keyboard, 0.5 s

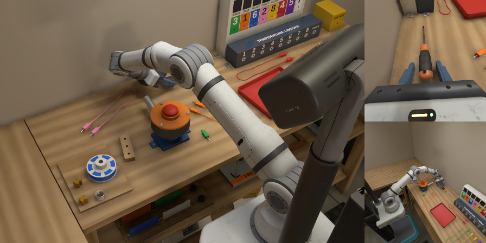R -29 1042 1254, 67 62 41, 53 0 -85, 50. Base. Camera 1920, 2 71 71, 100 -2 0

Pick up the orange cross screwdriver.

> f10 w1
